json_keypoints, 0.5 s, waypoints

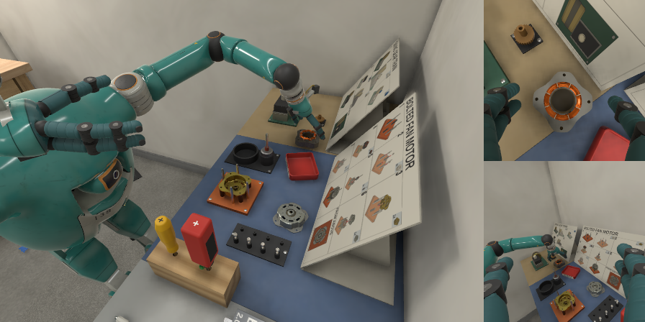R 386 -55 1213, 53 84 -9, 83 -53 -16, 126, tips 0 -75 146, 12 74 147, -12 74 147. L 589 486 873, 29 36 -89, 78 -63 0, 111, tips 0 65 145, 12 -64 146, -12 -64 146. Base. Camera 697 -286 1387, -33 68 -66, 92 39 -6
{"right": {"points": [322.3, -156.0, 1223.7, 325.0, -15.5, 1224.3, 446.2, -93.7, 1201.0], "thumb": [0.0, -74.9, 145.6], "index": [11.5, 73.6, 146.7], "middle": [-11.5, 73.6, 146.7]}, "left": {"points": [553.9, 442.9, 979.1, 639.6, 444.9, 872.5, 537.7, 527.7, 873.0], "thumb": [0.0, 64.8, 145.3], "index": [11.5, -63.6, 146.5], "middle": [-11.5, -63.6, 146.5]}, "base": [0.0, 0.0, 0.000]}

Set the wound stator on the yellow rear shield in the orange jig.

{"right": {"points": [322.5, -156.0, 1223.6, 325.1, -15.6, 1224.2, 446.3, -93.8, 1200.9]}, "left": {"points": [550.9, 443.6, 931.8, 636.5, 445.3, 825.2, 534.9, 528.2, 825.6], "thumb": [0.0, 64.9, 145.2], "middle": [-11.5, -63.7, 146.5]}, "base": [0.0, -0.1, 0.000]}
